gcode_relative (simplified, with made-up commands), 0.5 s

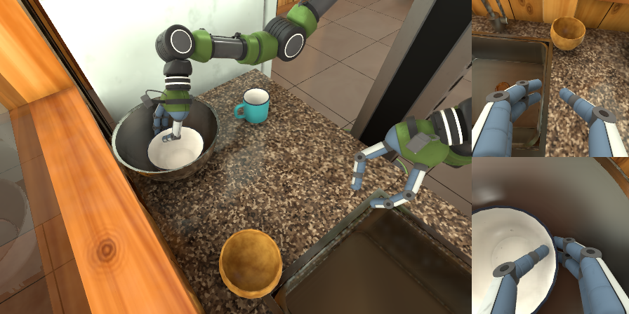R 846 -233 885, 48 -14 -87, -3 -99 15, 2, tips 0 -11 143, 12 10 148, -12 7 146. L 618 220 963, 67 0 -74, 0 -100 0, 28, tips 0 23 145, 12 -22 146, -12 -22 146. Camera 936 260 1374, -33 -51 -80, -81 59 -4

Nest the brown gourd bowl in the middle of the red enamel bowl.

T1 G91 G1 X0.0 Y0.0 Z0.0 A0.0 B0.0 C0.0 S22.7
T1 M100 (thumb) 0.0 -7.3 1.7
T1 M100 (index) 0.0 8.6 -0.1
T1 M100 (middle) 0.0 10.0 0.6
T2 G91 G1 X0.0 Y0.0 Z0.0 A0.0 B0.0 C0.0 S27.8
